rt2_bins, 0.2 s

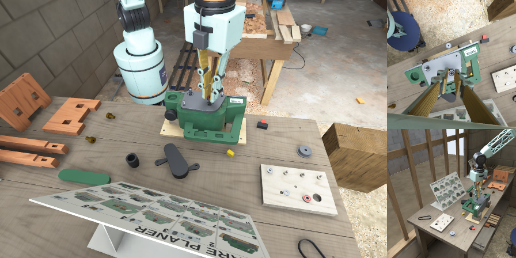R 498 -552 200, 0 0 -100, 87 -50 0, 19. Camera 535 -1018 582, -13 62 -77, 99 16 -4

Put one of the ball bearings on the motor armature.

0 128 128 122 128 128 128 255
